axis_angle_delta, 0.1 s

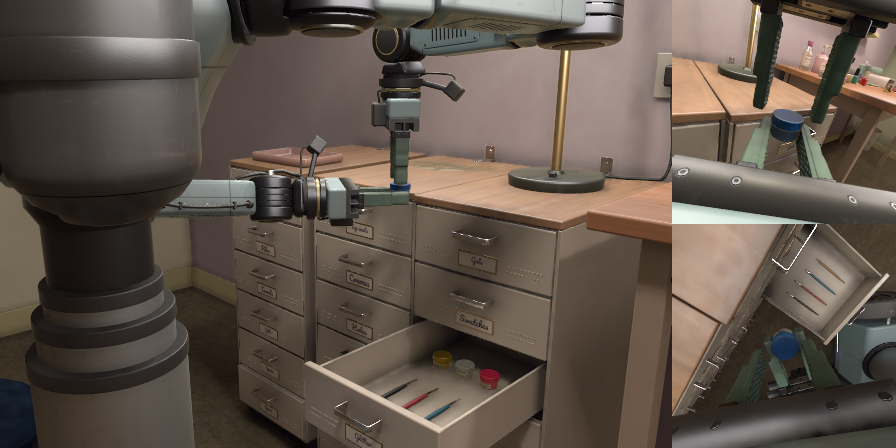R 409 -317 362, -1 1 -100, -100 -9 0, 45. L 407 -317 325, 17 -98 0, -98 -17 1, 30. Camera -591 -284 530, 97 7 -25, 7 -100 -1

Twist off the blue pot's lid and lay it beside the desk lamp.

right position: -0.1 -0.3 -0.9; rotation: -0.04 -0.17 0.99 0.1
left position: 0.0 0.0 0.0; gripper: 1.8
